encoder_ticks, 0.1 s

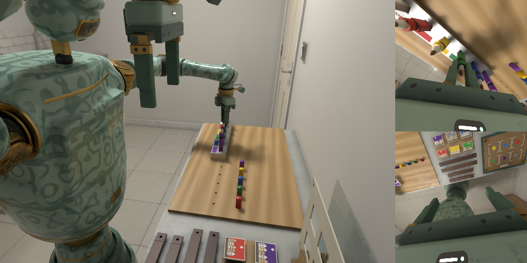R joints 149 36 -96 98 -97 136 -165, 377 -164 478, 0 0 -100, 0 -100 0, 110. L joints 73 85 -69 96 120 -104 -109, 417 524 132, 0 0 -100, 47 -88 0, 18. Torso joints 300. Base. Camera 512 -542 590, -18 88 -43, 98 20 -1
3742,2459,952,3161,944,3599,171,110,2879,3011,1263,3139,3408,870,810,18,300,0,0,2048

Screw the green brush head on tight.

3742,2459,952,3161,944,3599,171,110,2858,3012,1284,3141,3406,869,493,13,300,0,0,2048
